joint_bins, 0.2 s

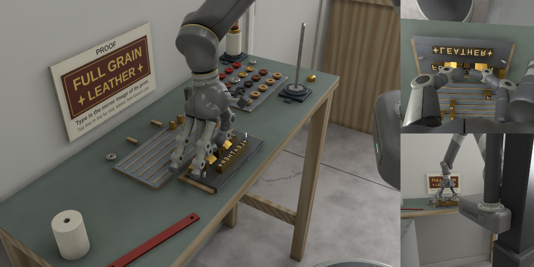R joints 3 28 10 112 -16 56 -78, 518 62 39, -14 5 -99, 34 94 0, 7, tips 0 -17 158, 30 126 156, 0 13 160, -30 127 155. Torso joints 802. Base. Camera 333 833 631, 23 -79 -57, -97 -26 -3

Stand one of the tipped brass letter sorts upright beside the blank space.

128 126 128 131 129 123 130 0 128 128 128 128 128 128 128 128 128 128 128 128 128 128 128 128
